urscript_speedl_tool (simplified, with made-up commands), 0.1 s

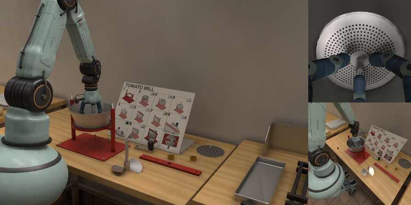R -279 482 1365, 0 100 -1, -38 1 92, 31, tips 0 -23 146, 20 12 146, -21 12 146. Base. Camera 616, 1 27 96, 100 -3 0

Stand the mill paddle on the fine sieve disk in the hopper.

speedl(in_tool([0.000, -0.001, -0.094, 0.00, 0.00, 0.00]), a=5)
rq_move(200)
set_thumb([0.000, 0.000, 0.000])
set_index([0.000, 0.000, 0.000])
set_middle([0.000, 0.000, 0.000])
set_base([0.000, 0.000, 0.00])
